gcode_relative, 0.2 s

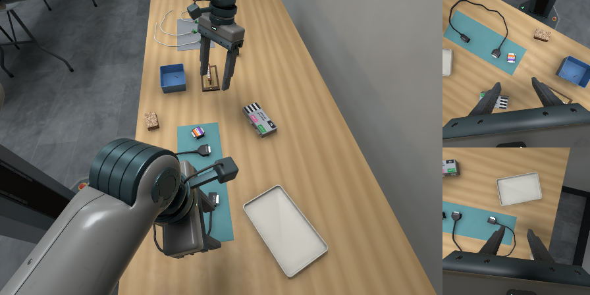R 575 -386 186, 23 -2 -97, -8 -100 0, 62. L 691 44 177, -19 -11 -98, -49 87 -1, 86. Camera 578 -502 650, 12 53 -84, 97 -26 -2

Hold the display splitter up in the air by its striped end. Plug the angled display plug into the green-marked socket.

T1 G91 G1 X-0.1 Y13.4 Z-11.7 A-0.2 B-3.5 C-1.1 S62.1
T2 G91 G1 X11.3 Y0.6 Z-12.6 A-1.4 B2.7 C7.0 S86.2
